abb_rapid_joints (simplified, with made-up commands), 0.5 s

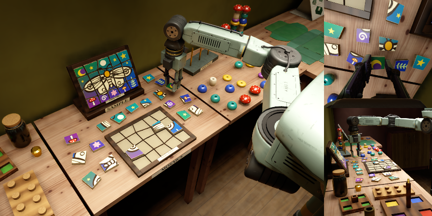R joints 67 94 -86 92 94 -94 -74, 739 -197 741, 0 -1 -100, 99 17 0, 34. Torso joints 514. Base. Camera 151 433 1418, 52 -51 -69, -68 -73 3
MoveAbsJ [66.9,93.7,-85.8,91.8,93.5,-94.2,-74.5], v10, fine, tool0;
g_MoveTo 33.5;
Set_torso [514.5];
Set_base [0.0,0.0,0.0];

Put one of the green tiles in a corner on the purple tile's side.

MoveAbsJ [59.3,95.0,-84.2,104.0,96.3,-94.8,-48.7], v300, fine, tool0;
g_MoveTo 27.8;
Set_torso [515.5];
Set_base [0.0,0.1,0.0];
